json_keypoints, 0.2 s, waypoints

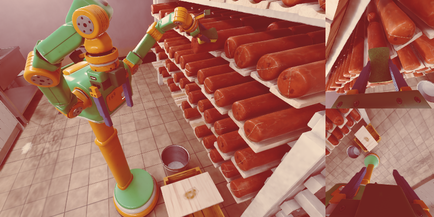R 338 -182 1332, 0 0 -100, 0 -100 0, 80. L 396 437 1375, 29 81 -51, 48 -58 -66, 47. Camera 626 -418 1617, -41 66 -63, 88 48 -7
{"right": {"points": [337.7, -182.1, 1452.1, 337.6, -131.9, 1332.2, 337.4, -231.9, 1332.0]}, "left": {"points": [361.2, 339.4, 1436.1, 412.0, 417.0, 1353.0, 380.1, 456.1, 1396.9]}}

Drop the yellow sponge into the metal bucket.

{"right": {"points": [336.5, -181.5, 1452.2, 336.8, -131.2, 1332.3, 336.5, -231.2, 1332.1]}, "left": {"points": [334.7, 315.3, 1477.1, 398.6, 379.5, 1392.0, 361.2, 423.4, 1421.9]}}
